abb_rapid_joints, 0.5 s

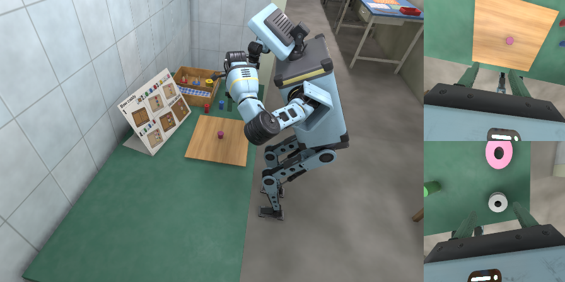R joints 142 82 -114 140 92 -86 58, 332 -331 94, -1 1 -100, -1 -100 -1, 79. L joints 140 62 -77 122 115 -111 66, 382 286 283, 0 1 -100, 1 -100 -1, 65. Torso joints 372. Base. Camera 282 1205 912, 14 -72 -68, -97 -22 3
T_ROB_R: MoveAbsJ [142.4,81.8,-114.0,140.1,91.7,-86.1,58.1], vmax, fine, tool0;
T_ROB_R: g_MoveTo 79.3;
T_ROB_L: MoveAbsJ [139.8,61.8,-76.8,121.7,115.3,-110.7,66.2], vmax, fine, tool0;
T_ROB_L: g_MoveTo 64.6;
Set_torso [371.6];
Set_base [0.0,0.0,0.0];

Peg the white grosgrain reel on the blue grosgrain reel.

T_ROB_R: MoveAbsJ [136.1,84.1,-117.2,141.2,83.5,-81.5,57.6], vmax, fine, tool0;
Set_base [-0.1,0.0,0.0];
